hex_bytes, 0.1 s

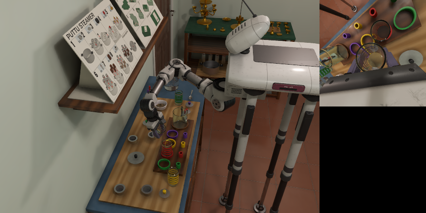R -22 1166 1302, 30 95 9, -49 24 -84, 57. Base. Camera 2113, -1 60 80, 100 2 0

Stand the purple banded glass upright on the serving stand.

80B7628227E188F753923800800800
